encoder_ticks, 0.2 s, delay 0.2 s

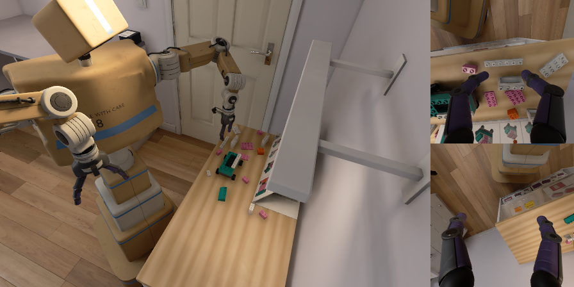R joints 126 15 -100 124 -70 28 111, 283 -122 1043, 0 0 -100, 0 100 0, 126, tips 0 -74 146, 0 74 147. L joints 97 102 -117 125 -74 -13 44, 168 503 845, 0 0 -100, -39 92 0, 59, tips 0 43 146, 0 -33 147. Torso joints 514. Base. Camera 811 -146 1660, -53 48 -70, 63 77 5
3483,2219,909,3457,1253,2362,3308,126,0,-74,146,0,74,147,3155,3210,722,3470,1209,1903,2552,59,0,43,146,0,-33,147,514,0,0,2048

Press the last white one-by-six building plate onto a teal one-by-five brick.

3483,2219,909,3456,1253,2362,3307,126,0,-74,146,0,74,147,3152,3220,721,3471,1213,1902,2561,35,0,26,146,0,-24,147,514,0,0,2048
